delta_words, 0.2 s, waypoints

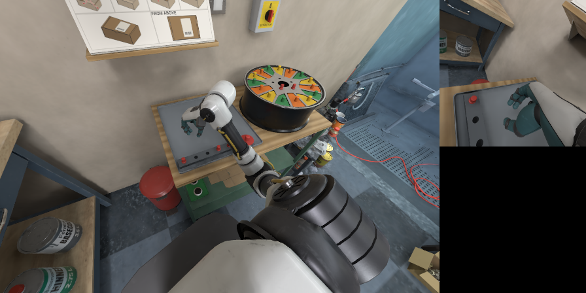R -82 450 409, 0 100 1, -92 0 39, 26, tips 15 26 125, 23 67 126, 6 67 126, -10 40 66, -21 39 59. Base. Head -40 49. Camera 1371, 4 80 60, 100 -5 0

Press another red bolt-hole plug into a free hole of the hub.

R left 26 down 27 near 46 tipnear 1 ccw 5 close 1t500500500i500501500m500500500r500500500l500500499 B500500500 E500500
